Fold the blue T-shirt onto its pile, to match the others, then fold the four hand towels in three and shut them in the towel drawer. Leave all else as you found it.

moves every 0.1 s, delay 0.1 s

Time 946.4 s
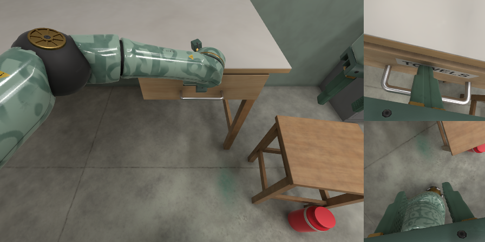C555 R573562306500600510596503471053e627516253 L511603368500577564600500500000e448537303 E500554

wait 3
L500499501
L500499502
L500499504
L500499505
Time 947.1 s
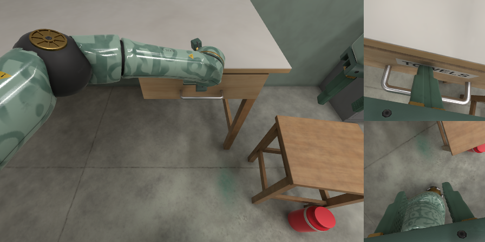C555 R573562306500600510596503471053e627516253 L511603369500577564600500500000e449537303 E500554

L500499504
L500499503
hold
hold
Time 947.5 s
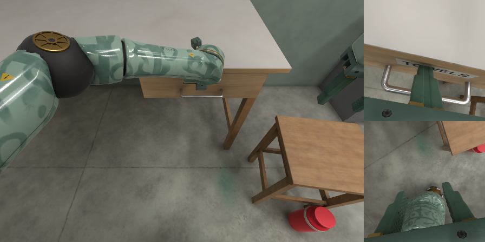C555 R573562306500600510596503471053e627516254 L511603370500577564600500500000e450538303 E500554

L500500503
L500500505
hold
hold
R500500500500501500540 L499496496501500500540
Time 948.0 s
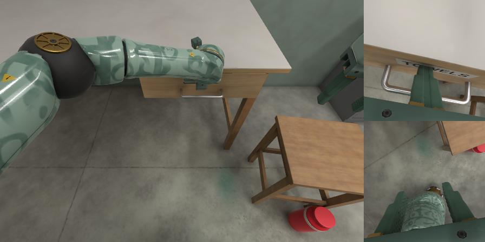C555 R573562307500599510596503471053e627516254 L511603371500577564600500500000e450538303 E500554

R500500500500501500540 L499492485501500500540
R500499500500500500537 L499488469501500500540
R500499499 L497483461500500500540
L490481464497500500540e482475501
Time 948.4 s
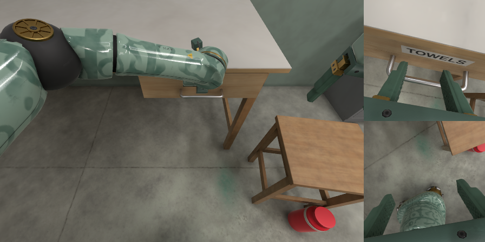C555 R573562306500600510596503471110e627516254 L510598359500576565600500500079e444532304 E500554

L483480470494500500532
L476479473493500500500
L471477473492500501500
L467477474492499501500
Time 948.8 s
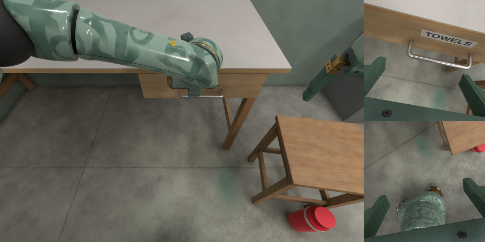C555 R573562306500600510596503471110e627516253 L502590349501581559600500500110e436524303 E500554

L464477474491499500500
L462478475491500500500
L460478476492500500500
L460481478492500501500
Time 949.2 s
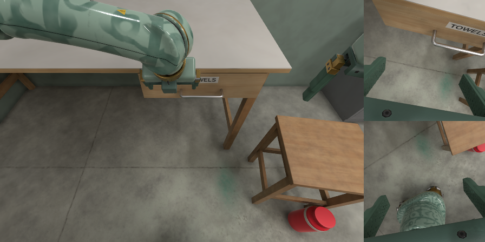C555 R573562306500600510596503471110e627516253 L487581338501587549600499500110e420514300 E500554

L461483479492500501500
L461485480493499501500
L460486481493499500500
L459487481493500500500
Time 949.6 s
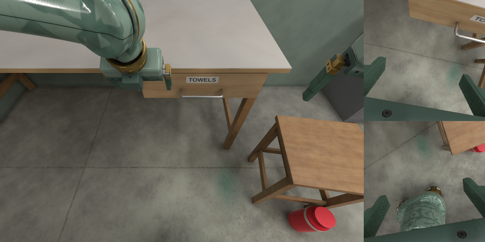C555 R573562306500600510596503471110e627516253 L468573329500592539600499500110e398508290 E500554

L458488481494500501500
L458489481494500501500
L458489481493500501500
L457489481493500500500
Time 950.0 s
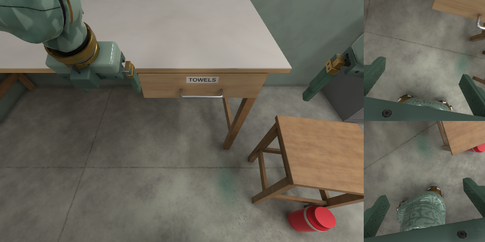C555 R573562306500600510596503471110e627516253 L452569322500595533600500500110e386508281 E500554

L457489481494500501500
L457489481494499501500
L459490482494499501500
L466492485495500500500
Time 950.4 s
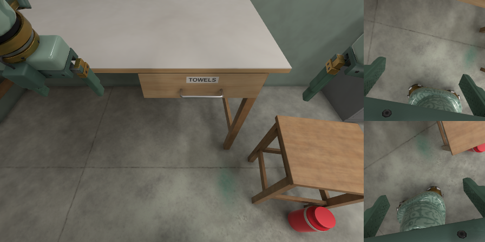C555 R573562306500600510596503471110e627516253 L434564315500597525600500500110e373511267 E500554

L476494489496500500500
L487496494497500501500
hold
hold
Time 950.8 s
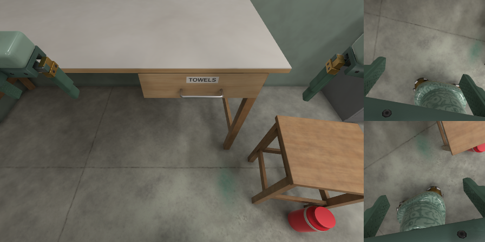C555 R573562306500600510596503471110e627516253 L426562311500598520600500500110e367514258 E500554

hold
hold
hold
hold
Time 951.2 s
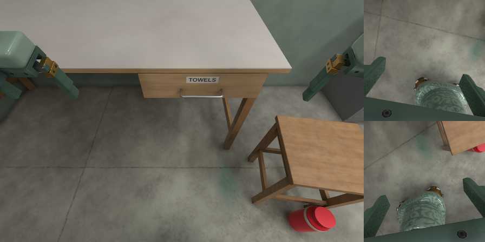C555 R573562306500600510596503471110e627516253 L426562311500598520600500500110e367514258 E500554

hold
hold
hold
hold
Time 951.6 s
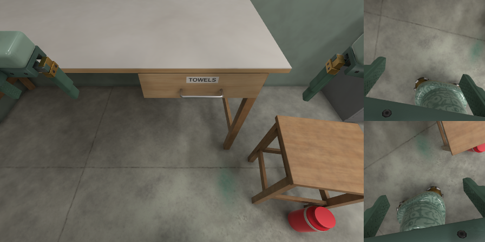C555 R573562306500600510596503471110e627516253 L426562311500598520600500500110e367514258 E500554

done
